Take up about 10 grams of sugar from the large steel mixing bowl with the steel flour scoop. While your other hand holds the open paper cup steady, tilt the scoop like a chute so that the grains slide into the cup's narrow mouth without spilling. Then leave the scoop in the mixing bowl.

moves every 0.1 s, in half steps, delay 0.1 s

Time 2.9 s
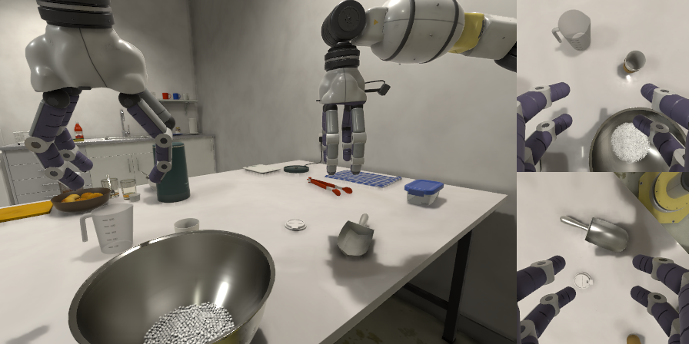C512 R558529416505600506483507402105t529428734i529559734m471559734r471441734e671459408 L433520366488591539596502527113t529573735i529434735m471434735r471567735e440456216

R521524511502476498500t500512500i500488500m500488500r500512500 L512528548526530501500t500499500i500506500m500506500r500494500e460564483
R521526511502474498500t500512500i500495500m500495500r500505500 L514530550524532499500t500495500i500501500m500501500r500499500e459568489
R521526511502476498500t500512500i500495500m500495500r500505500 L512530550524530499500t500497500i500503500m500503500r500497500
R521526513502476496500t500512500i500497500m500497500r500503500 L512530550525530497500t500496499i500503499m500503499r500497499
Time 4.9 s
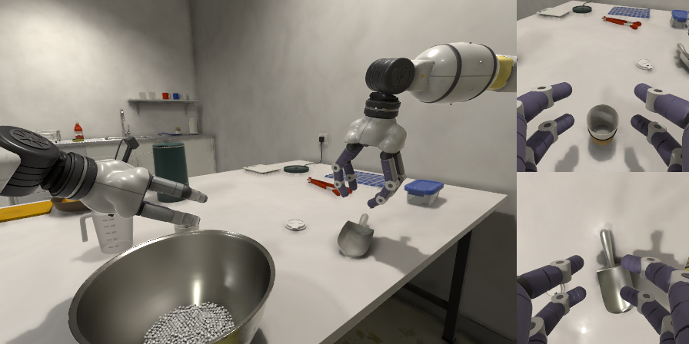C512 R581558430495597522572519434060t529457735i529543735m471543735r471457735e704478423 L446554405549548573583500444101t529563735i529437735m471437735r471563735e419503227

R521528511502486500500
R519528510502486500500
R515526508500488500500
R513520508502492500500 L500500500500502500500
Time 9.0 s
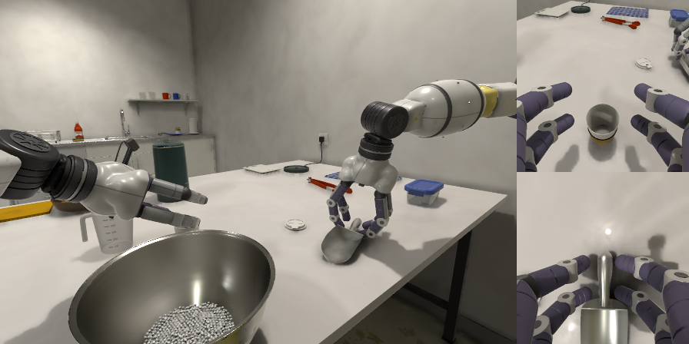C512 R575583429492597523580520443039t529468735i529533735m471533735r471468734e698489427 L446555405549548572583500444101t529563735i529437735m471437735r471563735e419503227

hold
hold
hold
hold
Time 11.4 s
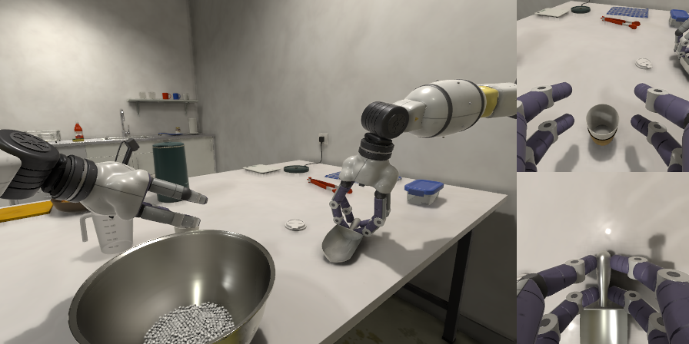C512 R575583429491597523580520443017t529480734i529523735m471519734r471483733e698489427 L446555405549548572583500444100t529563735i529437735m471437735r471563735e419503227

R484472496504494500500 Lt500495500i500505500m500505500r500495500
R475458493504490500500
R463446491506486501500 L500504500t500496499i500505499m500505499r500495499
R451438492510482503500 L500508500t500498500i500503500m500503500r500497500e502492502
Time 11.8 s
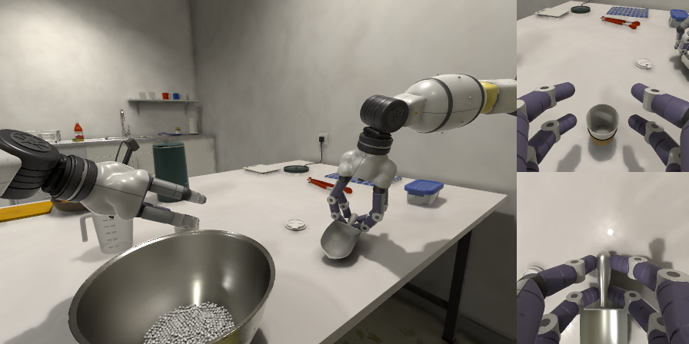C512 R571576428490596525583522448017t530480734i529523735m471519734r471483733e695485426 L446555405549548572583500444090t529558735i529442735m471442735r471558735e419503227

R439434491514476504500 L502516502i500501500m500501500r500499500e503488506
R431436488514472504500 L502522502t500501500r500501500e501494506
R425442485515470506500 L502532504i500499500m500499500
R422444482515468508500 L502536504r500501500
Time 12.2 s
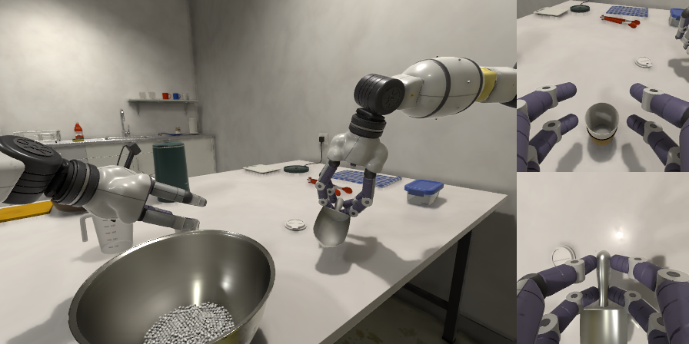C512 R557562427483594531590527467017t530480734i529523735m471519734r471483733e686479422 L446559405549549572582500443086t529556735i529444734m471444734r471556734e419502229

R422446478515466510500e473482487 L502534502
R422446478515466512500e477482487 L502534502
R423448474515466512500 L502532500
R423446472514466514500 L502530502
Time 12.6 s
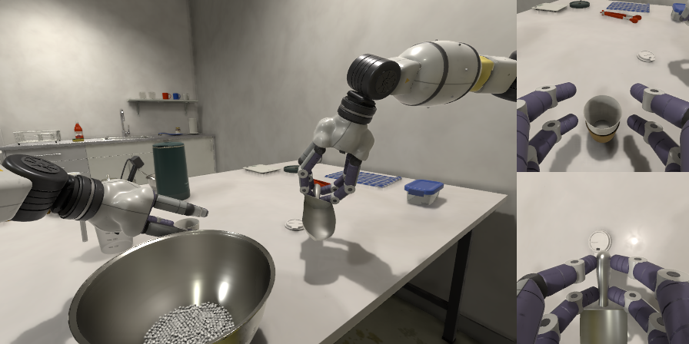C512 R539550422470589535594534494017t530480734i529523735m471519734r471483733e679475419 L447566406549548572582500443087t529557734i529444734m471444734r471556734e418506230

R423446468512464516500 L502532502
R423446466512464516500 L502532502
R426448465510464515500 L502530502
R424448461510464515500e488504499 L502530502
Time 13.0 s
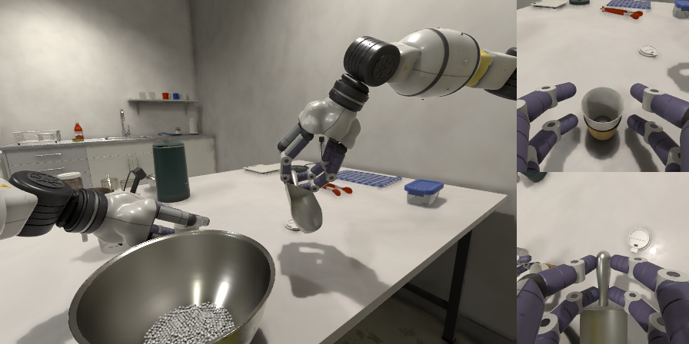C512 R524539416456583534590540518017t530480734i529523735m471519734r471483733e675475418 L447572407549548572582500443087t529557734i529444734m471444734r471556734e418508231

R424450459510464517500e486504498 L502526502
R425452455510464517500 L502520502
R425456451512464516500 L500514502e502494504
R424460446512466516500 L500508500e502492504
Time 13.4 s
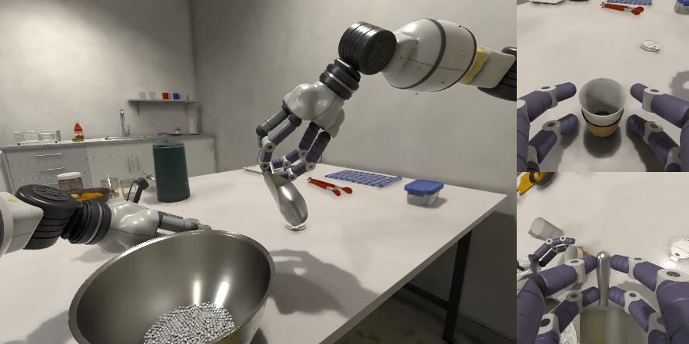C512 R507528406441576526577545544017t529480734i529523735m471519734r471483733e669475417 L448578407549548572583500444087t529557734i529444734m471444734r471556734e418510232

R423464440512466516500 Le500498500
R423466440514466516500
R425470438514466516500
R427472435514466516500
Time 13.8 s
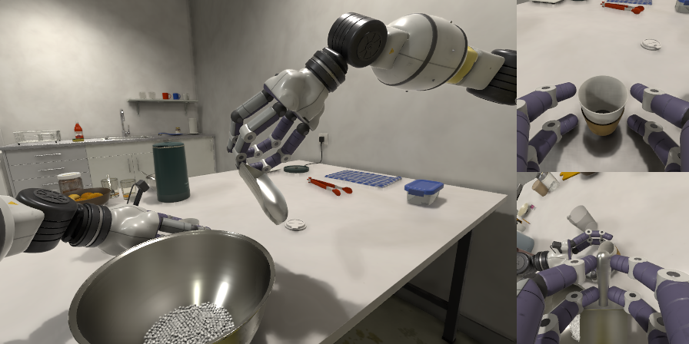C512 R489520394429568517559545567017t529480734i529523735m471519734r471483733e660477415 L448579407549548572583500444087t529557734i529444734m471444734r471556734e418509232

R428476433512466518500
R430480433512466518500
R431488435512466518500e460536497
R430496433510466519500e458540497
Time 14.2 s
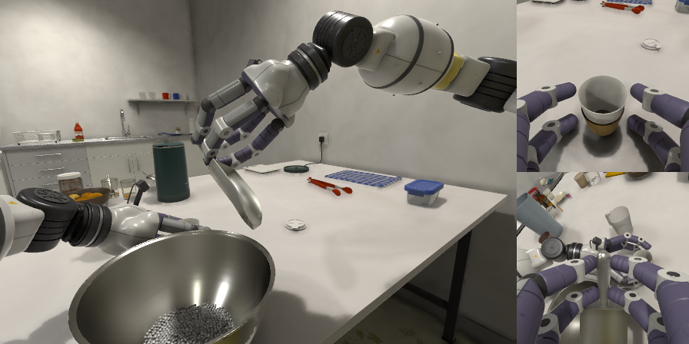C512 R473514379420560505536541584017t529480734i529523735m471519734r471483733e650482413 L448579407549549572583500444087t529557734i529444734m471444734r471556734e418509232

R430500433510466519500e454550496
R431504435510468519500
R437508436508468519500
R445508441508470519500
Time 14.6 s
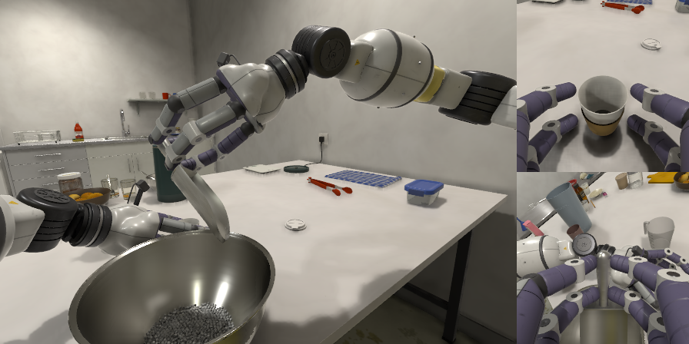C512 R458513364415551489510536593017t529480734i529523735m471519734r471483733e639491411 L448579407549549572583500444087t529557734i529444734m471444734r471556734e418509232

R457506454504474519500
R466506464502480514500
R481504477501488510500
R490504487499494506500
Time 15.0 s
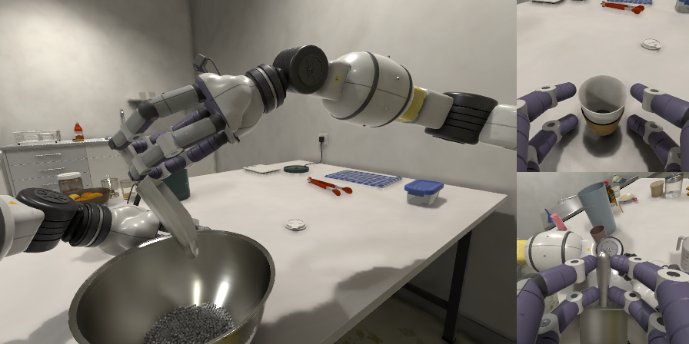C512 R448514352414543474487531594017t529480734i529523735m471519734r471483733e630503409 L448579407549549572583500444087t529557734i529444734m471444734r471556734e418509232

R497500496
hold
R500500500
hold
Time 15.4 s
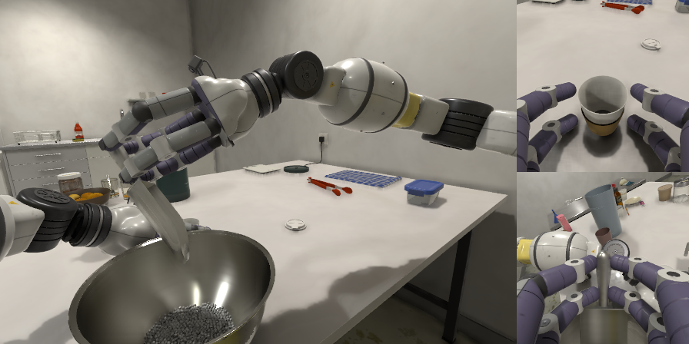C512 R446514350413541472484531594017t529480734i529523735m471519734r471483733e628506409 L448579407549549572583500444087t529557734i529444734m471444734r471556734e418509232

R500500500500498502500 Lt500495500i500505500m500505500r500495500
R501504490503496504500
R503508478507494507500 Lt500495500i500505500m500505500r500495500
R507516457514490516500 Lt500495500i500505500m500505500r500495500
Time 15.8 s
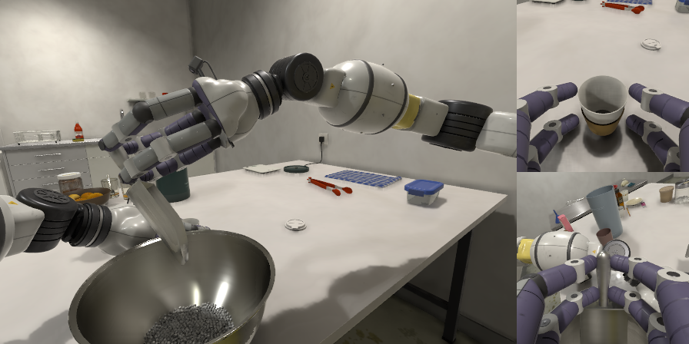C512 R446514349413539471481529594017t529480734i529523735m471519734r471483733e629507410 L448579407549549572583500444079t529552735i529448734m471448734r471552735e418509232

R511524445517488524500 Lt500495500i500505500m500505500r500495500
R517534442516486530500 Lt500495500i500505500m500505500r500495500
R523538444514484532500 Lt500495500i500505500m500505500r500495500
R528544453510484533500 Lt500495500i500505500m500505500r500495500
